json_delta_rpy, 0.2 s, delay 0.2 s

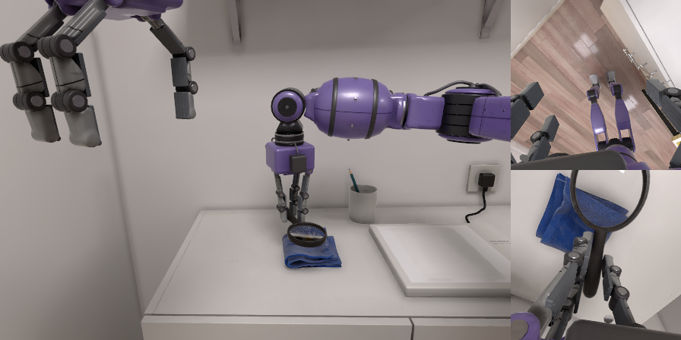R 590 -438 105, 1 0 -100, 71 70 0, 20. L 548 -5 375, 0 0 -100, 0 -100 0, 128. Camera 286 210 423, 50 -82 -28, -86 -51 -5

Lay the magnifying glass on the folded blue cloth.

{"right": {"position": {"x": 2.3, "y": -10.2, "z": -2.6}, "rotation": {"roll": 0.1, "pitch": 0.1, "yaw": 6.6}, "grip": 0.00}}
